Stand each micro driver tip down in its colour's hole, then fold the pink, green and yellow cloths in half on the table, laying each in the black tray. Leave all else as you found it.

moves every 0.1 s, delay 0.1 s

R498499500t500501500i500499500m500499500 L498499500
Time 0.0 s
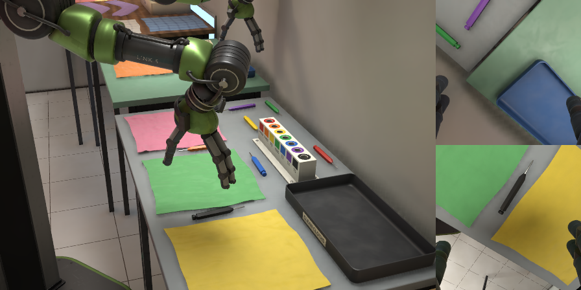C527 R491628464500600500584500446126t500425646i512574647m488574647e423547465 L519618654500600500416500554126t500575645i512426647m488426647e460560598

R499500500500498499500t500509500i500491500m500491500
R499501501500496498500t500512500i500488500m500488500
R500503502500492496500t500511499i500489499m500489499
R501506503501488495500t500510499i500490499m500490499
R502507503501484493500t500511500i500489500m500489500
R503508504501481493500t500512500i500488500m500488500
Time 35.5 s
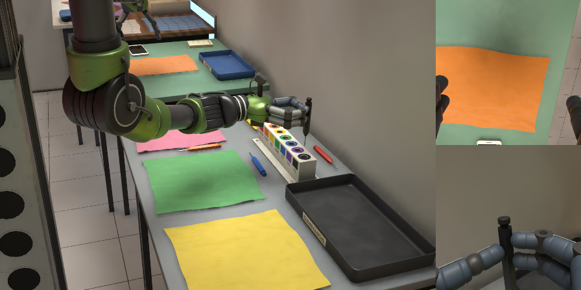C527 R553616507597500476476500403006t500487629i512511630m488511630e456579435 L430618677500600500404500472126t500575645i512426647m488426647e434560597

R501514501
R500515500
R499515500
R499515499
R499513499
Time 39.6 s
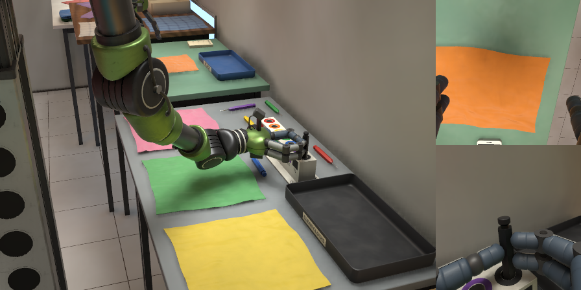C527 R553637507597499477477500403006t500487629i512511630m488511630e464577449 L430618677500600500404500472126t500575645i512426647m488426647e434560597

hold
R499499499
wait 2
Rt500502499m500497498
Rt500501499i500499499m500499499
Rt500499500i500501500m500501500
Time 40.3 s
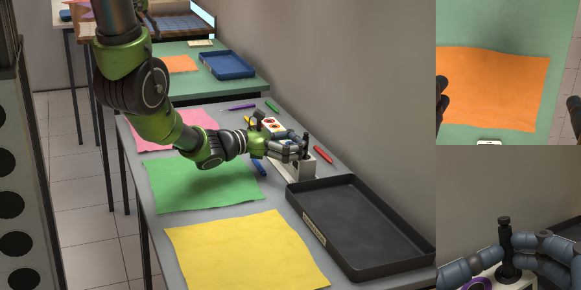C527 R553638507597499477477500403007t500487629i512511630m488511630e464577449 L430618677500600500404500472126t500575645i512426647m488426647e434560597

Rt500498500i500502500m500502500
Rt500497500i500504500m500504500
Rt500495500i500505500m500505500
Rt500495500i500506500m500506500
hold
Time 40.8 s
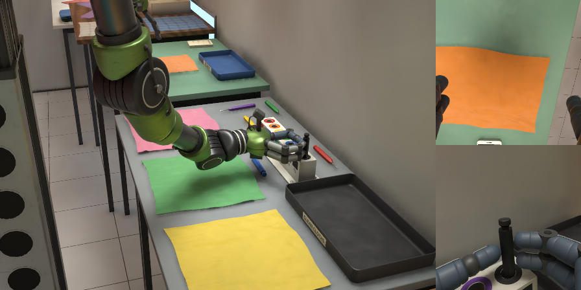C527 R553638507597499477477500403017t500482629i512516630m488516630e464577449 L430618677500600500404500472126t500575645i512426647m488426647e434560597

hold
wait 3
R493498501 L503499495502501500500t500491500i500509500m500509500
R485497503 L508499491504502499500t500488500i500512500m500512500
R474495505 L517499482507504499500i500508500m500508500
R465494506501500500500 L525499475510507498500t500493501i500505501m500505501
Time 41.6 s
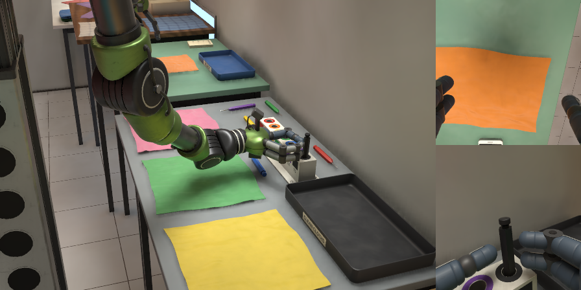C527 R550637508597499476476500403021t500480629i512519630m488519630e463578448 L432618676500600502404501473112t500565646i512436647m488436647e434563593

R462491505506500503500 L533498467511509498500t500498500i500502500m500502500
R462489504511501505500 L539498463511511498500t500492501i500506501m500506501
R467488501516502508500 L543498461509512498500t500483501i500513501m500513501
R472488499518503509500 L544499460508513498500t500499500i500501500m500501500
R477489497518503511500 L545499460506513498500t500507499i500496499m500496499
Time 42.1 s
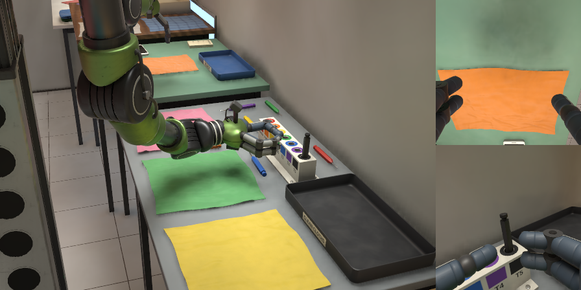C527 R536634510597508476475510404021t500480629i512519630m488519630e457579440 L446617664504599516401506487089t500552647i512446648m488446648e436572574

R480489496518504511500 L545499460506514498500
R482489494518505512500 L545499460505514498500
R484490493517506512500 L544499460504515498500
R485491490517506513500 L544499460504515498500
R487491490516506513500 L544499460503516498500
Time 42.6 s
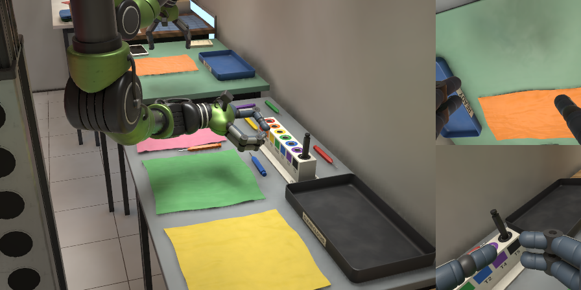C527 R529630509592529474466528410021t500480629i512519630m488519630e455579431 L464617648509597522401508507105t500562646i512440647m488440647e436576559

R488491488516507514500 L544499460503516498500
R488491487515507514500 L544499460503516498500
R489491486515508514500 L544499460502516498500
R489492484515508514500 L544499460502517498500
R490492483515509514500 L544499460502517498500
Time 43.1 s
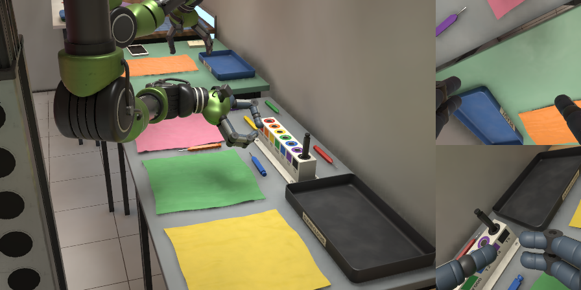C527 R524627504582552475451538422021t500480629i512519630m488519630e453578423 L483617633516596523405509529105t500562646i512440647m488440647e434578551

R491493481514509514500 L544500460502517498500
R491492480513509514500 L544500459502516498500
R492493479513510514500 L543500459502516498500
R492493477513510515500 L543500459502516498500
R492494476512511515500 L543500459501516498500
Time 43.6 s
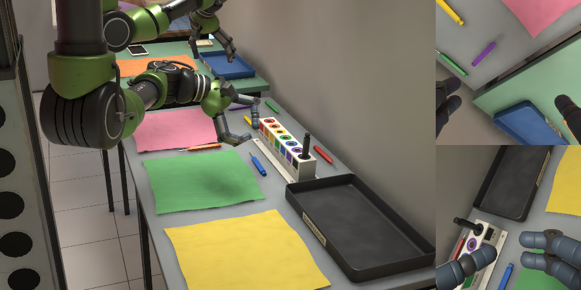C527 R520625497566571477434541437021t500480629i512519630m488519630e451577415 L501617617523595522414510550105t500562646i512440647m488440647e434578547

R493495473512511514500 L543501459501516498500
R493495472511512514500 L543501459501516499500
R493495470511513514500 L542501459501516499500
R493495469511514514500 L542501459501516499500
R493496467510515513500 L541502458501515499500
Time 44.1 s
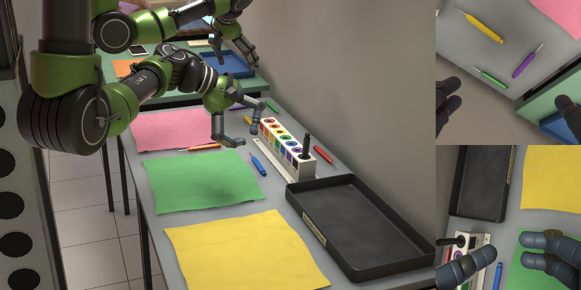C527 R517624486547586481418535455021t500480629i512519630m488519630e445574407 L518618601529594518427510567105t500562646i512440647m488440647e437578546

R493497466509515512500 L541503458501514499500
R494497465509516511500 L541503457501514499500
R494498465508517511500 L540504457500514499500
R494498464508518510500 L540504457500513499500
R495499463508518510500 L539505456500513500500
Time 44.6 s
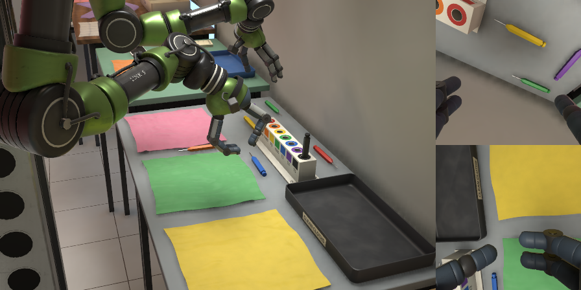C527 R514623472528595485405524478021t500480629i512519630m488519630e436571404 L535619584532594513442509581105t500562646i512440647m488440647e444577544

R495499463507518509500 L538506456500513501500
R495499463507519508500 L538507455500512501500
R495500464506520507500 L537508455500512502500
R495500464506520506500 L537509455500512503500
R496501464505520505500 L535511454501511504500
